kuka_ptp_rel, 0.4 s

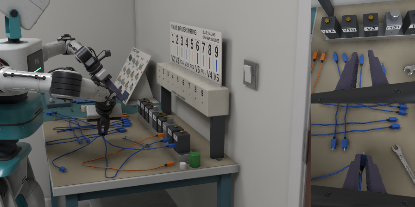R joints 92 27 -110 105 116 -35 -43, 370 82 65, -16 66 -73, 97 23 0, 13. L joints 98 75 -98 144 53 -89 92, 421 327 147, 56 24 -79, 39 -92 0, 23. Torso joints 375. Base. Camera 635 -1699 626, -3 97 -24, 100 2 -2

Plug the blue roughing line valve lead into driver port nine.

R: PTP_REL {A1 18.43, A2 -0.01, A3 -7.98, A4 11.45, A5 -9.82, A6 11.17, A7 33.31}
R: GRIP(0.0)
L: PTP_REL {A1 -0.28, A2 -0.05, A3 -0.23, A4 -0.02, A5 -0.44, A6 0.17, A7 0.17}
SET_torso({t1 2.0})
